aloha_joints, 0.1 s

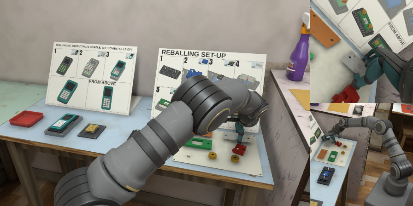R joints 35 51 25 71 7 31 -46, 632 -128 4, 0 0 -100, 96 28 0, 32, tips 13 9 91, 13 70 91, 6 37 62. Torso joints 428. Base. Camera -111 -244 504, 75 47 -46, 53 -85 -1
[0.620, 0.886, 0.443, 1.246, 0.122, 0.549, -0.794, 0.40, 0.013, 0.009, 0.091, 0.013, 0.070, 0.091, 0.006, 0.037, 0.062, 0.428, 0.000, 0.000, 0.000]

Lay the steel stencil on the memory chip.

[0.620, 0.886, 0.443, 1.247, 0.122, 0.547, -0.794, 0.34, 0.014, 0.014, 0.091, 0.014, 0.065, 0.091, 0.006, 0.037, 0.062, 0.428, 0.000, 0.000, 0.000]
